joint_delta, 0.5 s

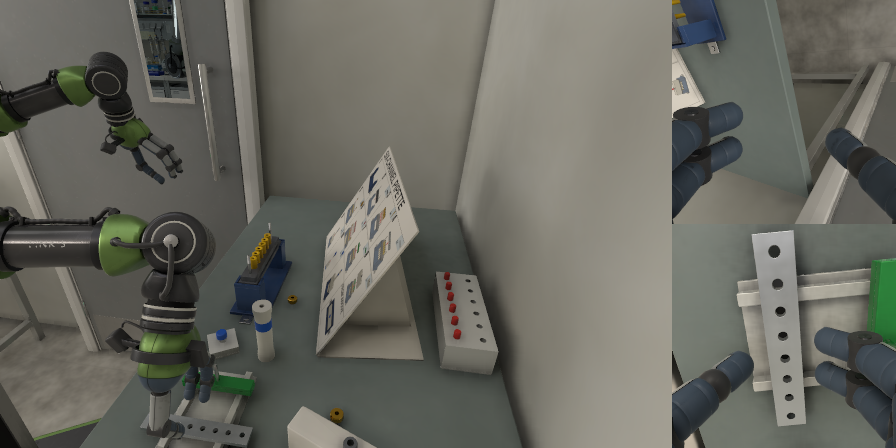R joints 14 -5 92 -37 -98 -75, 383 -360 60, 2 3 -100, 51 86 4, 37, tips 0 -27 145, 12 27 147, -12 26 147. L joints -7 -21 129 -18 -108 -40, 386 199 200, 50 -19 -85, -56 67 -48, 50, tips 0 34 146, 12 -33 147, -12 -33 147. Torso joints 826. Base. Camera 440 -744 533, 34 81 -47, 93 -37 2

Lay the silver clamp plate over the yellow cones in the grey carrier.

R502518421503551536499t500500500i500500500m500500500 L500500500500500500501t500500500i500500500m500500500 B500500500
